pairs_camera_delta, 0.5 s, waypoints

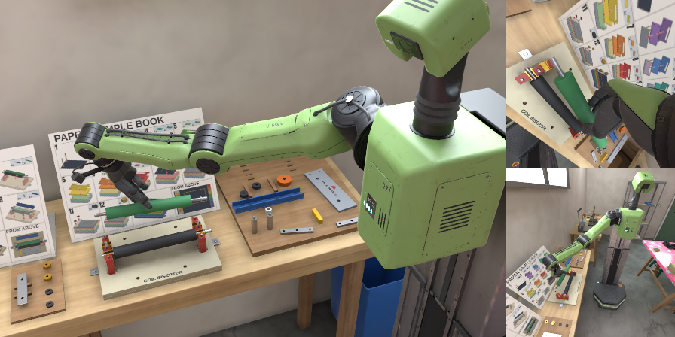R -267 90 1404, 69 71 15, -24 3 97, 23, tips 14 28 124, 24 66 126, 6 66 126, -10 43 56. Base. Camera 1052, -1 -81 -58

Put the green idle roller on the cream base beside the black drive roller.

position x=+0 y=+26 z=+19 rotation rx=+0.1 ry=+0.1 rz=-0.1 grip=-15 thumb thumb_x=+1 thumb_y=+23 thumb_z=-8 index index_x=-2 index_y=-13 index_z=-4 middle middle_x=-1 middle_y=-12 middle_z=-5 ring ring_x=+0 ring_y=+0 ring_z=+0 | base forward=+0 left=+0 turn_left=+0.0
